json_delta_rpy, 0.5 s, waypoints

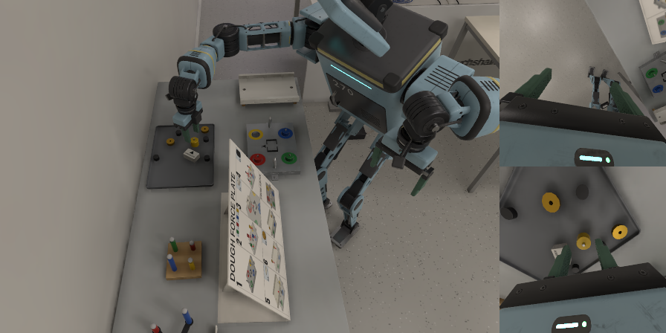R 624 -308 60, -1 1 -100, -93 -36 0, 46. L 435 348 288, 0 0 -100, 0 -100 0, 110. Base. Camera 1069 535 1006, -41 -48 -77, -76 66 -1

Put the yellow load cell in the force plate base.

{"right": {"position": {"x": -1.5, "y": 0.8, "z": -34.8}, "rotation": {"roll": -0.1, "pitch": -0.2, "yaw": -0.1}}, "left": {"position": {"x": -0.4, "y": 0.4, "z": 0.1}}}
